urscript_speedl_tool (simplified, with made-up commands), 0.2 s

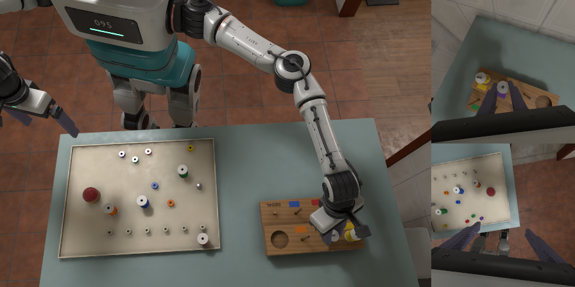R -443 788 378, 0 100 0, -97 0 25, 128. L 318 926 111, 19 94 -28, -84 1 -55, 31. Base. Camera 1030, 0 92 38, 100 0 0

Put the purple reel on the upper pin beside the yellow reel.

right: speedl(in_tool([0.000, 0.000, 0.000, 0.00, 0.00, 0.00]), a=5)
right: rq_move(0)
left: speedl(in_tool([-0.020, 0.003, 0.048, 0.00, 0.00, 0.00]), a=5)
left: rq_move(202)
set_base([0.000, 0.000, 0.00])
